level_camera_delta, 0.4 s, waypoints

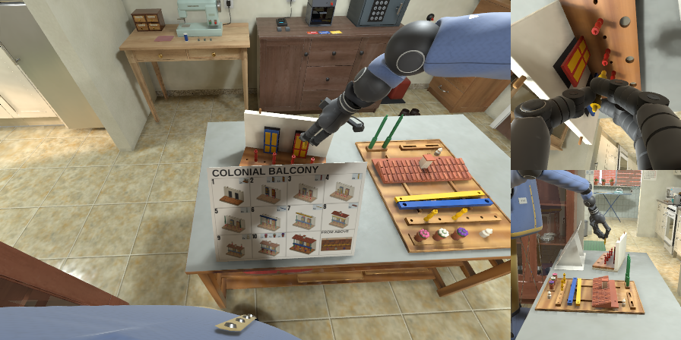R 178 484 570, -30 87 39, -53 18 -83, 0, tips 0 -12 176, 15 2 175, -15 14 179. Base. Camera 1481, 0 76 65, 100 0 0

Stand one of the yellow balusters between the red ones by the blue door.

R403520532500500500500t500509496i500498499m500485494 B500500500
